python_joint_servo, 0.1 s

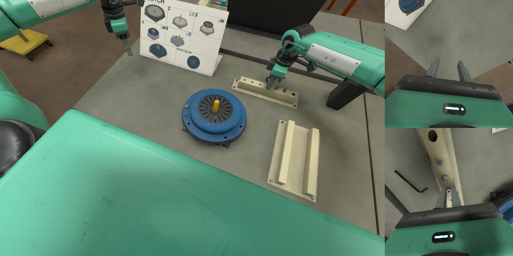R joints 87 18 -100 69 -88 78 -35, 704 -85 878, 0 1 -100, -100 8 0, 12. L joints 97 73 -96 97 92 -90 -23, 552 495 989, -1 -1 -100, -73 -68 1, 46. Torso joints 628. Base. Camera 115 28 1400, 43 19 -88, 40 -92 0
right.servo_j([1.515, 0.319, -1.749, 1.202, -1.543, 1.359, -0.608])
right.gripper.move(0.012)
left.servo_j([1.686, 1.279, -1.680, 1.701, 1.613, -1.570, -0.406])
left.gripper.move(0.046)
torso.move(0.628)
base.move(0.000, 0.000, 0.000)

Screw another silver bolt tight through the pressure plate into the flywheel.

right.servo_j([1.530, 0.322, -1.742, 1.210, -1.535, 1.375, -0.605])
right.gripper.move(0.009)
